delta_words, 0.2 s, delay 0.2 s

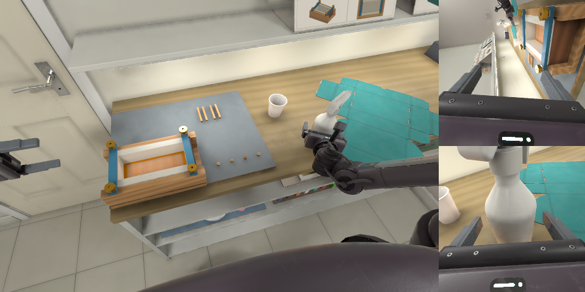R 370 586 502, 32 34 88, 94 -1 -33, 106. L -431 439 293, 92 16 36, -22 97 12, 104. Base. Head -16 54. Camera 653, 0 81 59, 100 0 0

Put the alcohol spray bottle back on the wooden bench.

R left 7 up 5 near 21 L right 0 B500500500
